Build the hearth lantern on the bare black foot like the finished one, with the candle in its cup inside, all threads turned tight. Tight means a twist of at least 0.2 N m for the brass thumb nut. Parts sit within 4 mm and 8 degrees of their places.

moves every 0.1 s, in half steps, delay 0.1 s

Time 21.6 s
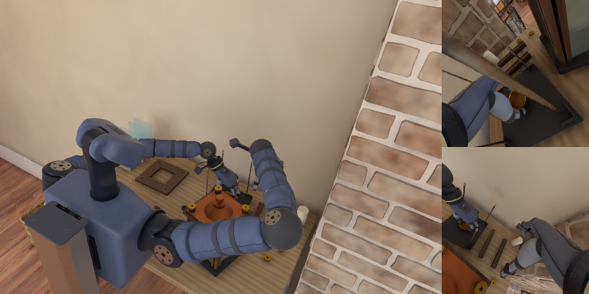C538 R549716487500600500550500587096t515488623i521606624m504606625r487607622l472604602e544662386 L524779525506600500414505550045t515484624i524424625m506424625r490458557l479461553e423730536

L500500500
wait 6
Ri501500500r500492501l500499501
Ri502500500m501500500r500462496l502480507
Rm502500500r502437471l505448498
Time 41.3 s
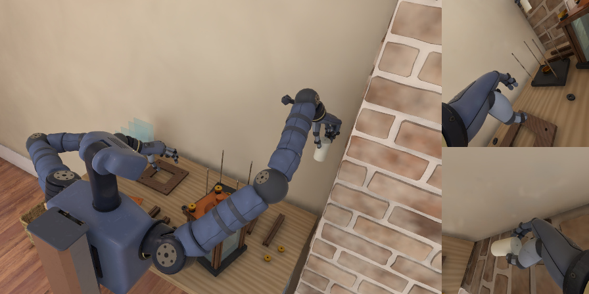C538 R600685505521597484575495566037t515520624i524572625m506572625r490542557l479540553e543669428 L459751541545588512414547478066t515494624i524413625m506413625r490459566l478461560e336730533

hold
L500498500
R498490499e498490499 L500490500e500490500
R498474499e498474499 L500474500e500474500
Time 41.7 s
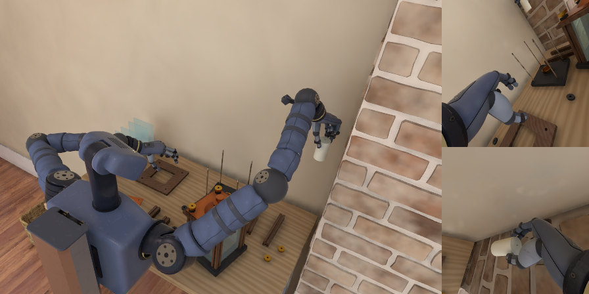C538 R600685505521597484575495566037t515520624i524572625m506572625r490542557l479540553e543669428 L459751541545588512414547478066t515494624i524413625m506413625r490459566l478461560e336730533

R498456499e499460502 L498460499e500462500
R498448499e498456503 L498450499e500454500
R500448500e496456505 L500448500e502454501
R500454500e499456502 L500454500e500456500
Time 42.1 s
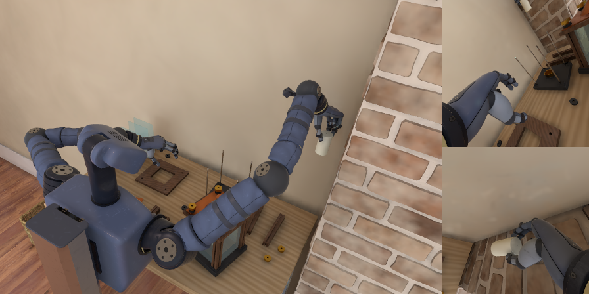C538 R600677505521596484575495566037t515520624i524572625m506572625r490542557l479540553e542662428 L459743541545588512414547478066t515494624i524413625m506413625r490459566l478461560e336722533

R500456500e500456500 L500456500e500456500
R501458498e501458498 L500460500e498458499
R498470499e505462494 L500470500e498462499
R498486499e503478492
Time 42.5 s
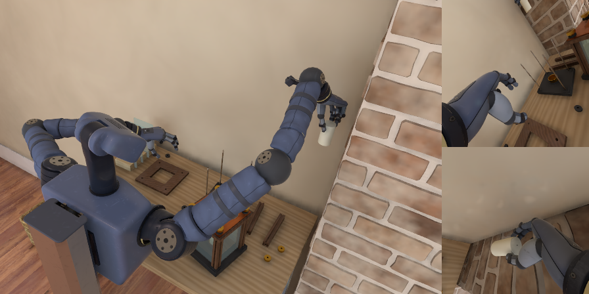C538 R600667505521597484575495566037t515520624i524572625m506572625r490542557l479540553e542652429 L459733541545588512414547478066t515494624i524413625m506413625r490459566l478461560e336712533

R500496500501502498500
L500500500
hold
hold
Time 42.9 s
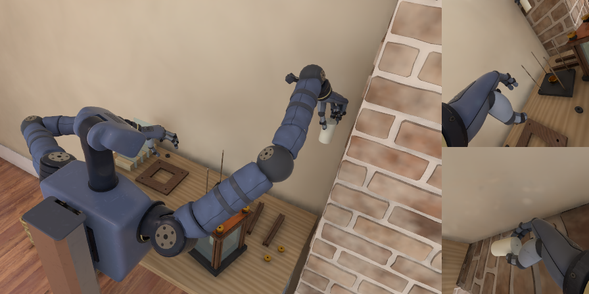C538 R600665505521596484575494565037t515520624i524572625m506572625r490542557l479540553e543649428 L459732541545588512414547478066t515494624i524413625m506413625r490459566l478461560e336710533

hold
R500490497e502492501 L498490499e498492499
R500474500e502476501 L500474500e498476499
R500458500e500460503 L500458500e500460500
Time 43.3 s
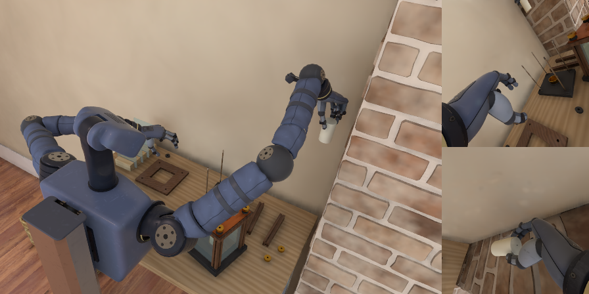C538 R600664505521596484575494565037t515520624i524572625m506572625r490542557l479540553e543649428 L459731541545588512414547478066t515494624i524413625m506413625r490459566l478461560e336709533

R498448499e496454505 L498448499e500454500
R498448499e495456506 L498450499e500456500
R498454499e498458503 L500456500e500458500
R500458500e499460502 L500460500e500460500
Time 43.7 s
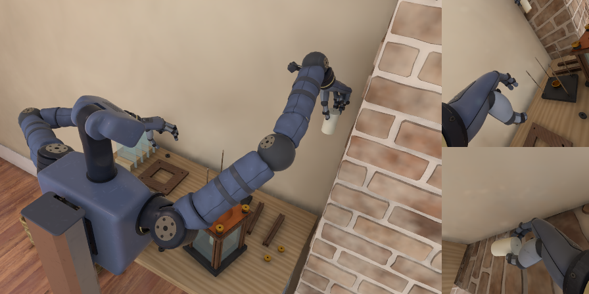C538 R600654505521596484575494565037t515520624i524572625m506572625r490542557l479540553e542640429 L459721541545588512414547478066t515494624i524413625m506413625r490459566l478461560e336700533

R500462500e500462500 L500462500e500462500
R500466500e502464497 L500468500e498464499
R500478497e506468492 L498478499e498470499
Re505484494 Le498486499
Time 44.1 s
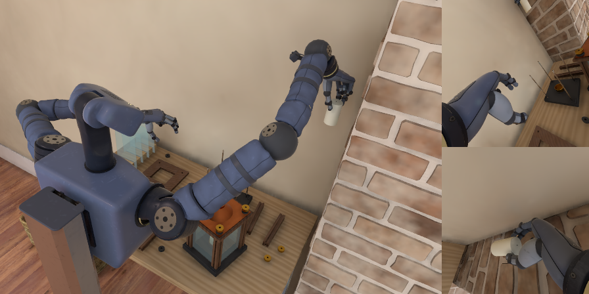C538 R600645505521596484575494565037t515520624i524572625m506572625r490542557l479540553e542630428 L459712541545588512414547478066t515494624i524413625m506413625r490459566l478461560e336690533

R500498500
hold
hold
hold
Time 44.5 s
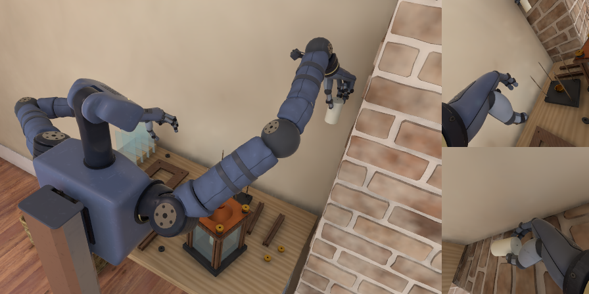C538 R600645505521596484575494565037t515520624i524572625m506572625r490542557l479540553e543629428 L459712541545588512414547478066t515494624i524413625m506413625r490459566l478461560e336690533

B497500500
B486500500
L500498497 B470500500
B456500499
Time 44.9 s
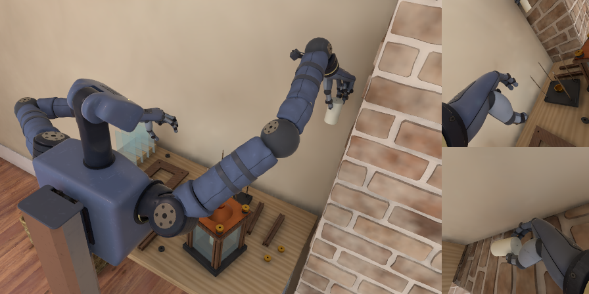C538 R600646505521596484575494565037t515520624i524572625m506572625r490542557l479540553e541629426 L458712540545589511414546478066t515494624i524413625m506413625r490459566l478461560e335690531

B449500499
B449500499
B454500499
B466500499
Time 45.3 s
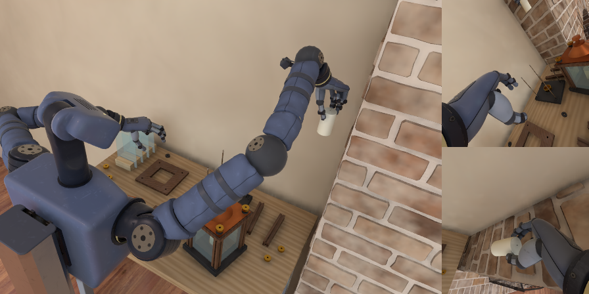C538 R586644481522596485576493565037t515520624i524572625m506572625r490542557l479540553e529629403 L445711517546588512414547479066t515494624i524413625m506413625r490459566l478461560e323690509

R510510517 B482500500
hold
hold
hold
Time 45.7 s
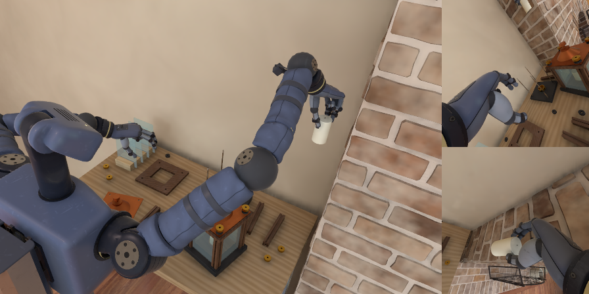C538 R584645477521596484576494565037t515520624i524572625m506572625r490542557l479540553e526629399 L443711512545588512414547479066t515494624i524413625m506413625r490459566l478461560e320690505

hold
hold
hold
hold
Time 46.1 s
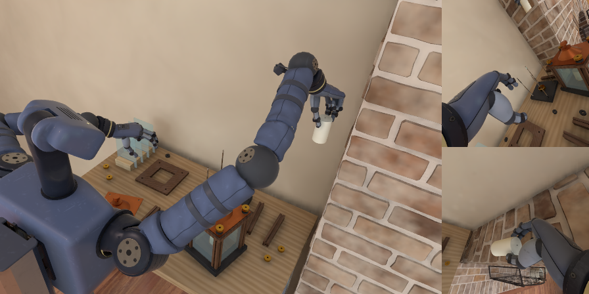C538 R584645477521596484576494565037t515520624i524572625m506572625r490542557l479540553e526629400 L443711513545588512414547479066t515494624i524413625m506413625r490459566l478461560e320690505

hold
hold
hold
hold
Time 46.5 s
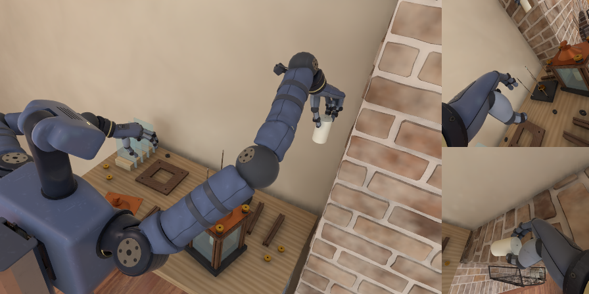C538 R584645477521596484576494565037t515520624i524572625m506572625r490542557l479540553e526629400 L443712513545588512414547479066t515494624i524413625m506413625r490459566l478461560e320690505

hold
hold
hold
hold
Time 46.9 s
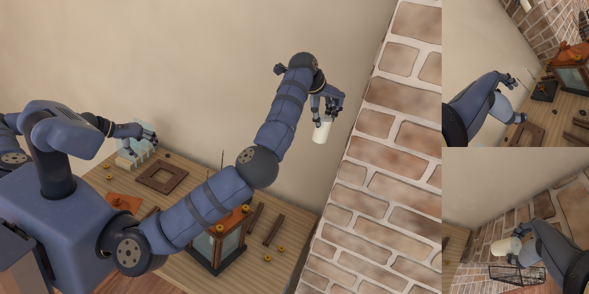C538 R584645477521596484576494565037t515520624i524572625m506572625r490542557l479540553e526629400 L443711513545588512414547479066t515494624i524413625m506413625r490459566l478461560e320690505

R488496496
R475494494
R454492488
R432488484
